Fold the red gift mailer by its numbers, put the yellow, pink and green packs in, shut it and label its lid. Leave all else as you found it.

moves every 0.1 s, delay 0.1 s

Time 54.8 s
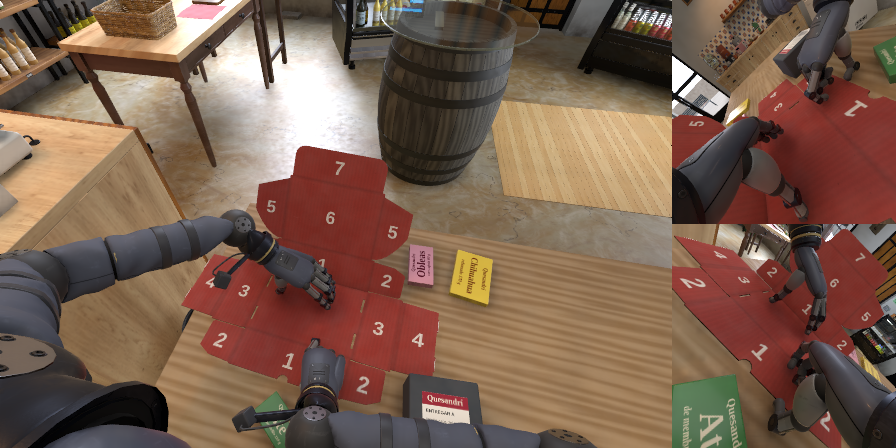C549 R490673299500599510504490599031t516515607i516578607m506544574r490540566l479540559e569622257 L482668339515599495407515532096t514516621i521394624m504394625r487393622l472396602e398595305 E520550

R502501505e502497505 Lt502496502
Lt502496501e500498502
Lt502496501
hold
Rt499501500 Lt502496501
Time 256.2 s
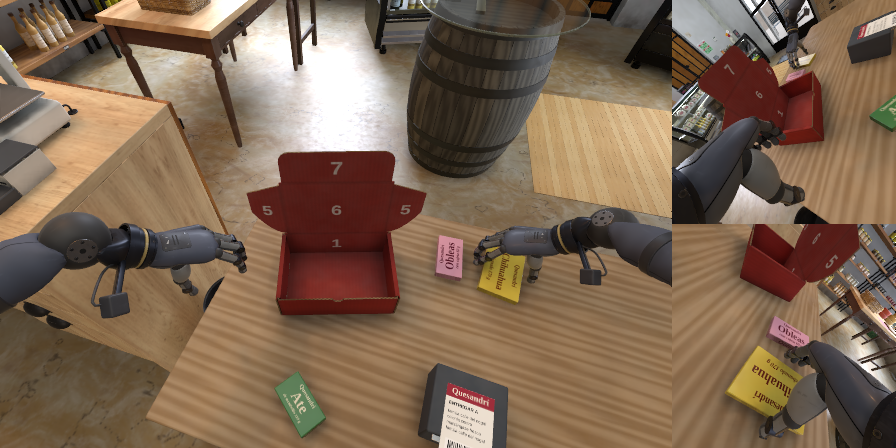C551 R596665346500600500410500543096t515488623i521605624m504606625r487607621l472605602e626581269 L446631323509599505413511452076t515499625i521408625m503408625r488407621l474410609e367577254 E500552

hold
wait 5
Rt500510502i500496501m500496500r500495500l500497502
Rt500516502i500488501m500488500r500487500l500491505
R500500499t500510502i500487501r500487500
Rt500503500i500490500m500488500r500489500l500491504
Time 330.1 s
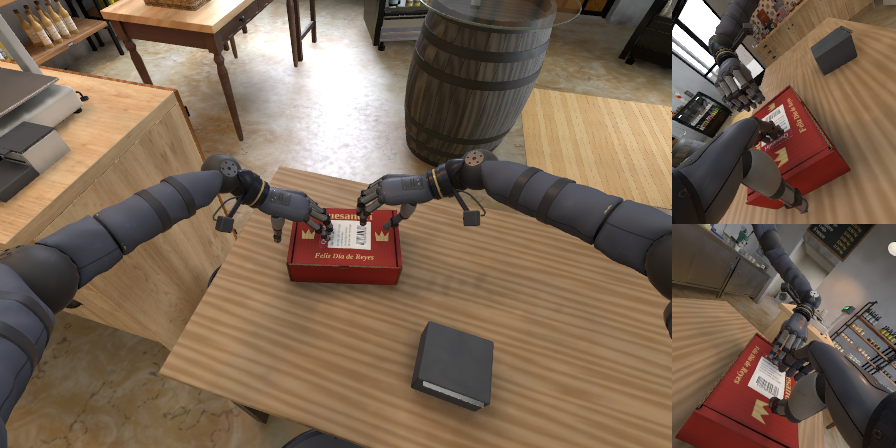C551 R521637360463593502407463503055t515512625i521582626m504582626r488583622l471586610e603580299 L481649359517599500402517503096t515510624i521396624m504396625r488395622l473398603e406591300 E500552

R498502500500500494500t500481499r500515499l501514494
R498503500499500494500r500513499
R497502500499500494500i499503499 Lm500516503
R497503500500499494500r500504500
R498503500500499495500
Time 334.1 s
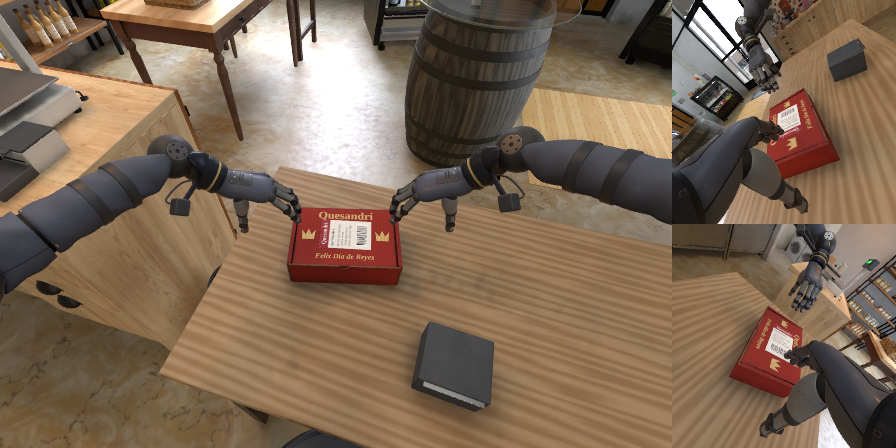C551 R547630355489599497403490524096t515489623i521604625m504603626r488605622l473602604e620563289 L463632357521598498404520482096t515510624i521396624m504397626r488395622l473398603e387582289 E500552

R527481494497515510500 L474477495495485495500
R527481493497515510500 L474476494496485495500
R525482493498514510500 L475478494496486495500
R515489496499509506500 L484487496497491497500
hold
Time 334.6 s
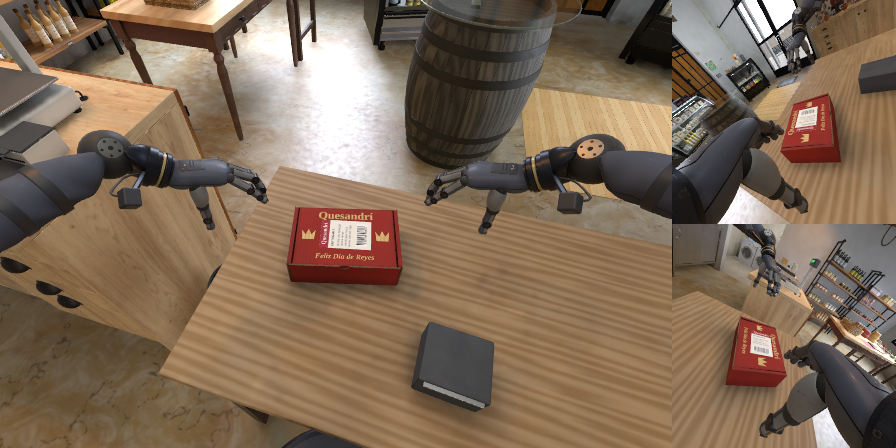C551 R560620352470595499417474549096t515489623i521604625m504604625r488605622l473602604e630561274 L449620354530595497415526455096t515510624i521396624m504396626r487395622l473398603e376576278 E500552

R500500502 L500501502
L500501502500500500500
hold
hold
hold
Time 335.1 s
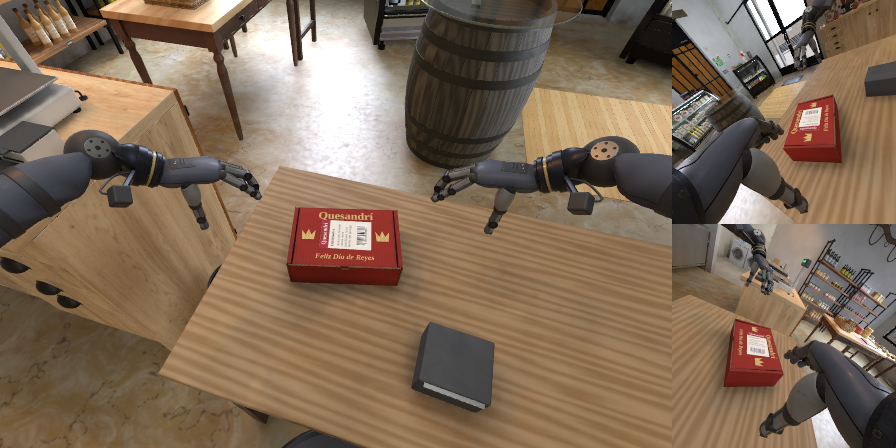C551 R560619352469595499417474550096t515489623i521604625m504604625r488605622l473602604e629561274 L449619354530595497415526454096t515510624i521396624m504396626r488395622l473398603e376576277 E500552

R500500499
R501500499
hold
L500500499
hold
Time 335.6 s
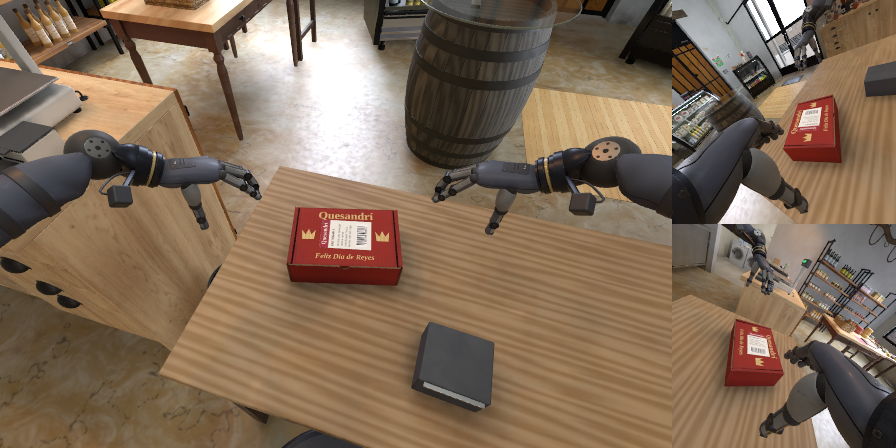C551 R561619351470595499417474550096t515489623i521604625m504604625r488605622l473602604e630561274 L449620354530595497415526454096t515510624i521396624m504396626r488395622l473398603e376576277 E500552

hold
hold
hold
hold
hold
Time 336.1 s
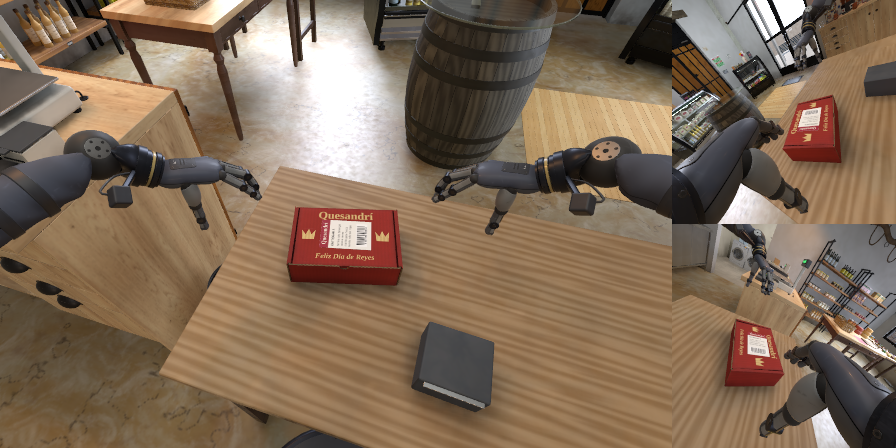C551 R561619351470595499417474550096t515489623i521604625m504604625r488605622l473602604e630561274 L449620354530595497415526454096t515510624i521396624m504396626r488395622l473398603e376576277 E500552

hold
hold
hold
hold
hold
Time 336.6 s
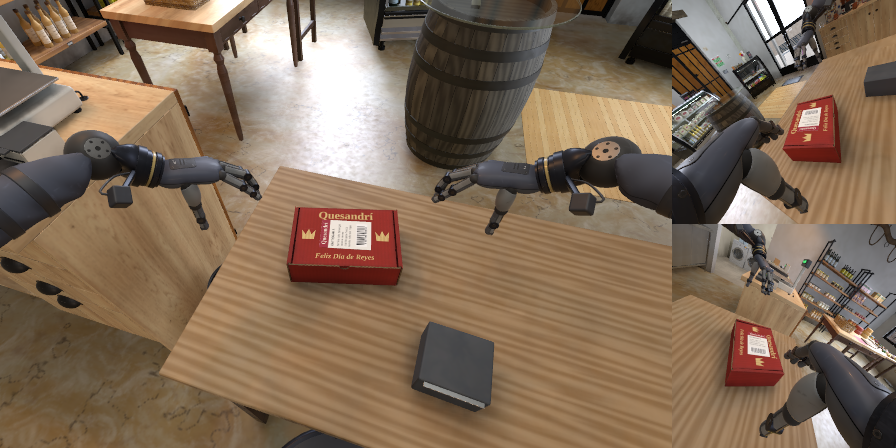C551 R561619351470595499417474550096t515489623i521604625m504604625r488605622l473602604e630561274 L449620354530595497415526454096t515510624i521396624m504396626r488395622l473398603e376576277 E500552

done
